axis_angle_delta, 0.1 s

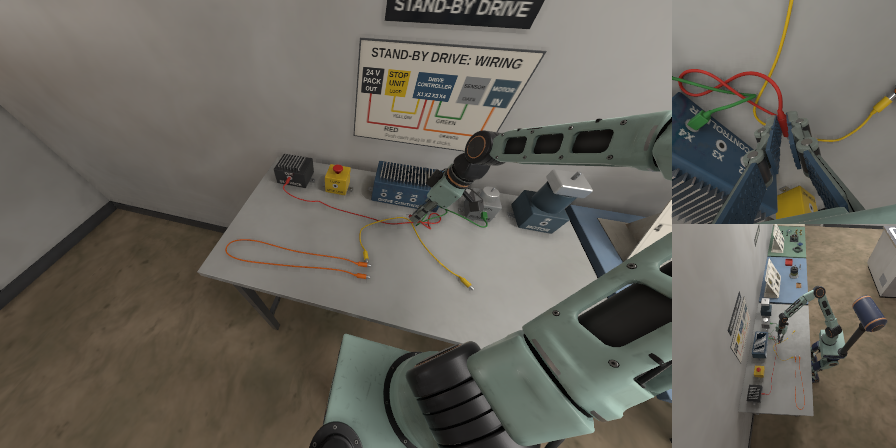R 499 21 100, 10 26 -96, -93 36 0, 10. Base. Camera -7 154 642, 59 16 -79, 25 -97 0

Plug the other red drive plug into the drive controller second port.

position: 1.0 0.0 0.0; rotation: 0.00 0.00 -1.00 13.0; gripper: 0.0
base: 0.0 0.0 0.0
